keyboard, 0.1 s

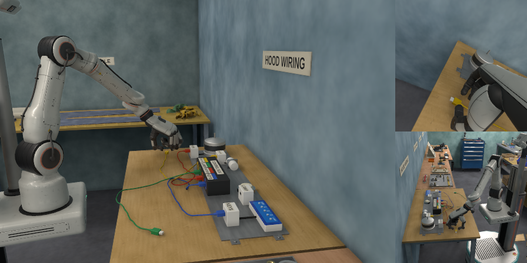R -153 473 1510, -1 99 13, 100 1 0, 16, tips 24 40 155, 25 93 157, 9 62 105, -14 57 94, -30 55 85. Base. Camera 483, 0 24 97, 100 2 0

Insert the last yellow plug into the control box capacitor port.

> f4 w1 x1
